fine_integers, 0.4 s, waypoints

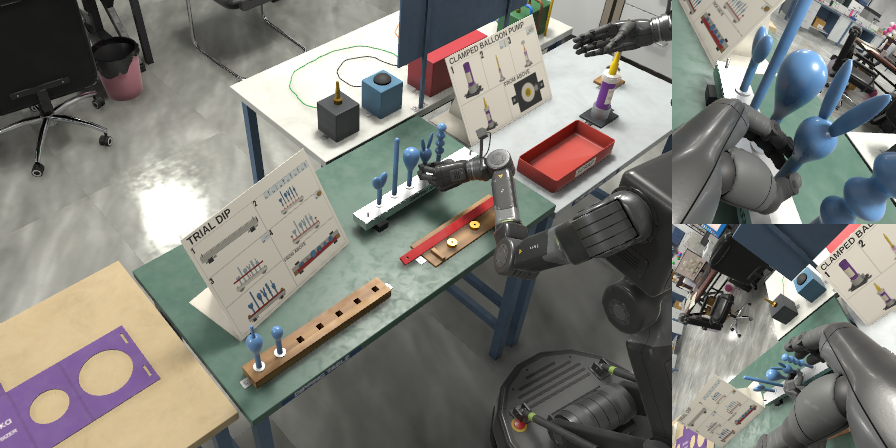R 431 -111 496, 5 98 -19, 92 -12 -38, 96, tips 15 -12 123, 21 106 124, 4 106 125, -13 107 122, -28 104 102. L 633 211 92, 88 13 -45, 14 -99 -2, 8, tips 16 -34 124, 24 -57 126, 7 -58 125, -10 -43 56, -22 -42 51. Base. Camera -556 1127 1376, 62 -32 -71, -48 -87 -3
43085,-11119,49588,-15642,-9826,-8819,9600,1494,-1202,12307,2112,10564,12424,394,10632,12533,-1255,10668,12163,-2815,10435,10223,63287,21056,9173,-25910,-1589,-15988,792,1554,-3437,12374,2401,-5664,12563,679,-5793,12510,-1024,-4303,5589,-2188,-4188,5080,0,0,0

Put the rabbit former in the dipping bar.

43093,-11127,49585,-15640,-9840,-8832,9600,1492,-1200,12307,2113,10562,12425,393,10631,12533,-1256,10666,12164,-2815,10434,10224,63200,21059,8905,-25905,-1598,-16003,0,1705,-4587,11994,2277,-5155,12391,596,-5201,12232,-1061,-4254,5560,-2144,-4187,5070,-13,0,3
